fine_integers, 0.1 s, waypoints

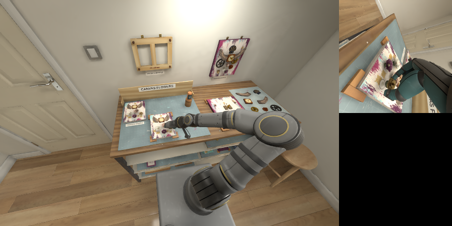R 430 69 878, 43 -7 -90, 23 97 3, 17, tips 13 18 105, 13 59 105, 5 36 61. Base. Camera 16 145 1493, 65 -11 -75, -17 -99 0
42993,6896,87813,3208,26687,-288,1694,1256,1834,10472,1309,5946,10501,497,3628,6104,0,0,0

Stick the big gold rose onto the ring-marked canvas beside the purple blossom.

42928,6796,86590,3205,26685,-283,1478,1257,1993,10454,1310,5827,10553,494,3635,6103,-14,-10,0
